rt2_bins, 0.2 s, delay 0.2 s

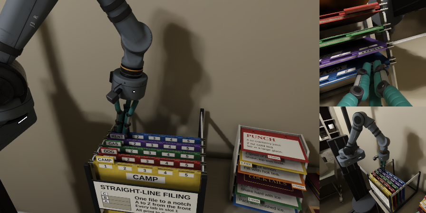R 396 230 277, -23 0 -97, -85 -49 20, 7. Camera 611 -329 674, -14 87 -47, 99 15 -2

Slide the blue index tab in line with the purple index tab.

0 128 128 128 128 128 128 212
